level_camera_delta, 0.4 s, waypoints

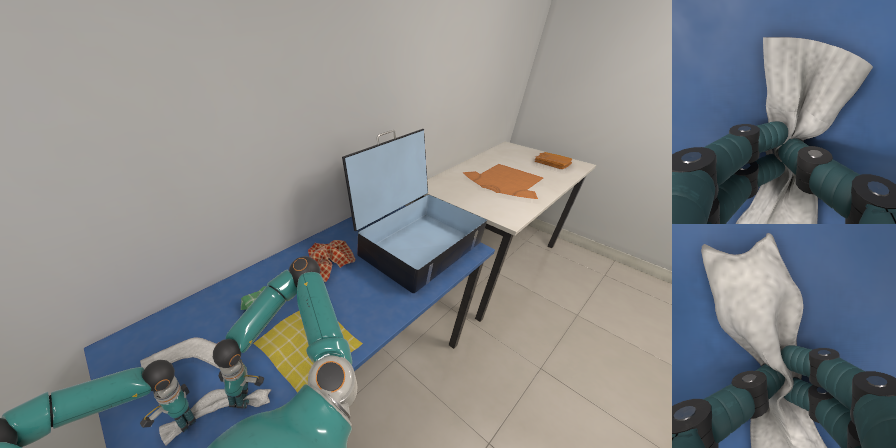R -299 993 519, 0 100 1, -10 1 -100, 0, tips 0 -7 146, 12 6 147, -12 5 147. L -454 992 457, 0 100 1, -77 0 64, 0, tips 0 5 146, 12 -5 147, -12 -6 148. Base. Camera 1011, -1 56 83, 100 1 0

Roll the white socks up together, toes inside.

R484460518500501500501t500535476i500473484m500472483 L484460519500500500500t500466476i500527484m500529483 B500500500
